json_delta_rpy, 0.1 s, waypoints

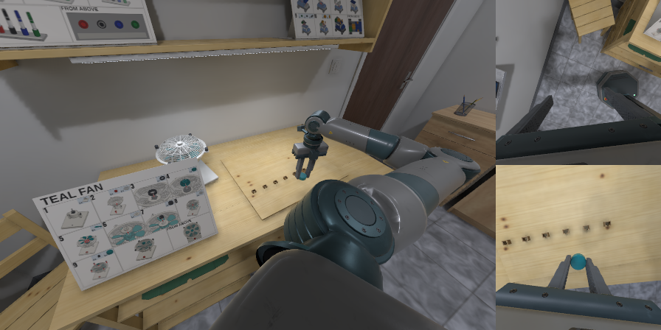R 202 -663 85, 0 0 -100, -71 -70 0, 37. L 377 532 386, 0 0 -100, 0 -100 0, 128. Base. Head -56 40. Camera 98 -70 605, 43 -63 -64, -83 -56 0

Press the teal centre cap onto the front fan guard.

{"right": {"position": {"x": 44.6, "y": 17.3, "z": 15.7}, "rotation": {"roll": -0.5, "pitch": -0.1, "yaw": 0.0}, "grip": 0.21}, "left": {"position": {"x": 1.1, "y": 0.2, "z": -0.5}}, "base": {"forward": -0.3, "left": -0.4, "turn_left": 0.0}}
